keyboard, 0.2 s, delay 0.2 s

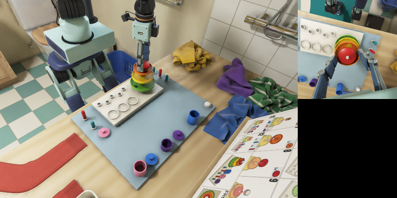R -3 461 636, 0 100 1, 27 -1 96, 69. Base. Camera 634, 3 74 68, 100 -4 0

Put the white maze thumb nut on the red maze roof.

> d33 r7 s11 q8
